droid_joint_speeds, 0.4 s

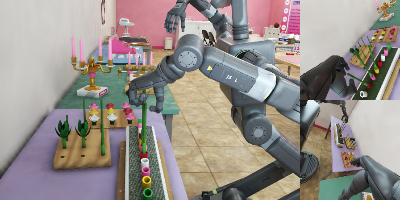R joints 37 110 15 110 145 -89 -27, 289 -328 397, 0 0 -100, 50 86 0, 96, tips 15 -12 123, 21 106 124, 4 106 125, -13 107 122, -28 104 102. L joints 129 99 -98 102 110 -70 -18, 420 470 231, 9 -15 -98, -91 39 -14, 17, tips 17 -25 106, 17 -69 108, 7 -43 73, -10 -41 62, -22 -40 57. Torso joints 181. Base. Camera 385 1259 501, 2 -96 -29, -100 -3 3

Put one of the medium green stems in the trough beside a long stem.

[0.00, 0.00, 0.00, 0.00, 0.00, 0.00, 0.00, 0.00, 0.000, 0.000, 0.000, 0.000, 0.000, 0.000, 0.000, 0.000, 0.000, 0.000, 0.000, 0.000, 0.000, 0.000, 0.000, 0.03, -0.06, 0.10, -0.06, 0.01, -0.12, 0.04, 0.82, 0.000, 0.000, 0.000, 0.000, 0.000, 0.000, 0.000, 0.000, 0.000, 0.000, 0.000, 0.007, 0.002, 0.003, 0.008, 0.000, 0.000, 0.000, 0.000]
